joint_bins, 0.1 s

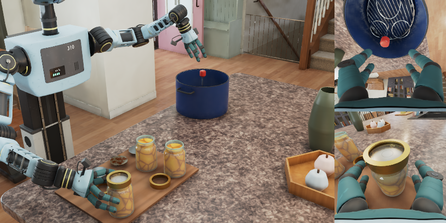R joints 29 31 -15 67 94 -46 30, 671 -249 87, 70 62 -34, 63 -77 -10, 104, tips 19 -60 131, 19 60 131, -19 60 131, -19 -60 131. L joints 144 105 -116 111 -113 103 149, 387 566 270, 30 30 -91, -84 54 -9, 75, tips 19 46 131, 19 -46 131, -19 -46 131, -19 46 131. Torso joints 794. Base. Camera 1426 -877 808, -59 69 -42, 76 64 -2

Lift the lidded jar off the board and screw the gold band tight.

131 122 134 114 137 121 105 237 128 128 128 128 128 128 128 128 128 128 128 128 128 128 128 128 128 128 128 172 128 128 128 128 128 128 128 128 128 128 128 128 128 128 128 128
